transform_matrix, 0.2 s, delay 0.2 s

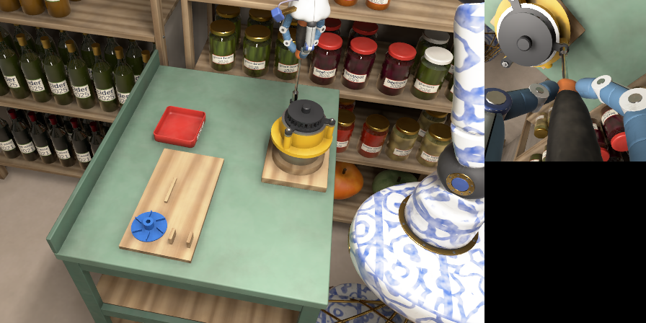R 393 -295 317, 2 -3 -100, 29 -96 3, 18, tips 0 -15 145, 16 10 146, -15 9 146. Base. Camera 386 595 879, 10 -67 -73, -98 -18 3
matrix: 0.958 0.287 0.016 0.393 0.287 -0.958 -0.026 -0.295 0.008 0.029 -1.000 0.317; gripper: 0.018; thumb: 0.000 -0.015 0.145; index: 0.016 0.010 0.146; middle: -0.015 0.009 0.146
base: 0.000 0.000 0.000

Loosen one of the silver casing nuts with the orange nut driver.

matrix: 0.297 0.954 0.031 0.395 0.955 -0.297 -0.003 -0.296 0.007 0.031 -1.000 0.317; gripper: 0.004; thumb: 0.001 -0.002 0.138; index: -0.009 -0.001 0.131; middle: 0.011 0.000 0.132
